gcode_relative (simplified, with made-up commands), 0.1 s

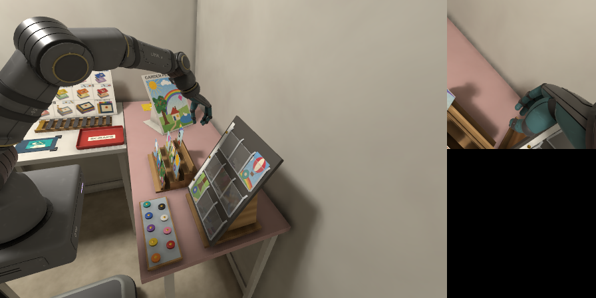R 567 210 256, -13 -1 -99, 99 0 -13, 16, tips 13 25 104, 18 54 105, 3 54 105. Base. Camera 333 -450 611, 39 73 -56, 91 -40 11

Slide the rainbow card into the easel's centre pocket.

G91 G1 X-3.7 Y21.5 Z-9.4 A0.0 B0.4 C0.0 S16.3
